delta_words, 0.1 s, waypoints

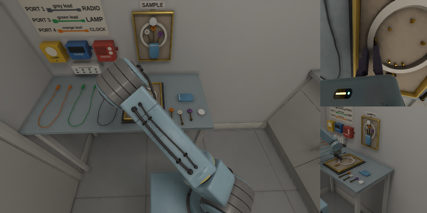R -150 644 568, -14 93 35, 92 0 38, 11. Camera 671, 0 78 62, 100 0 0

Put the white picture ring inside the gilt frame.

R left 1 up 1 tipaway 0 open 10
